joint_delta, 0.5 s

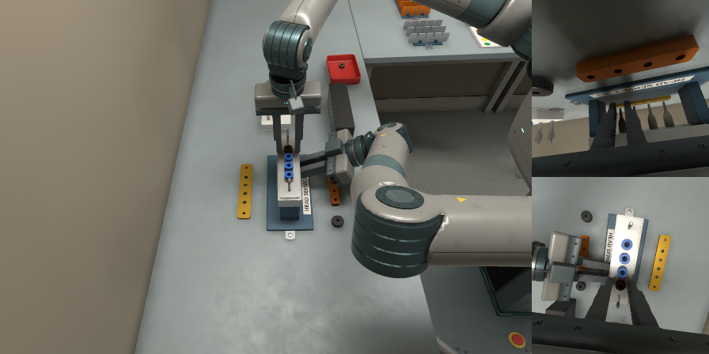R joints 108 21 -103 90 -73 84 -24, 634 -73 123, 0 0 -100, 100 0 0, 31. L joints 95 5 -117 118 25 -90 120, 634 -73 31, 86 -12 -50, 14 99 0, 16. Torso joints 551. Base. Camera 647 477 729, 5 -61 -79, -100 -1 -5

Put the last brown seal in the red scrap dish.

R501499499501499501501500 L500500500503500497501501 B500500500
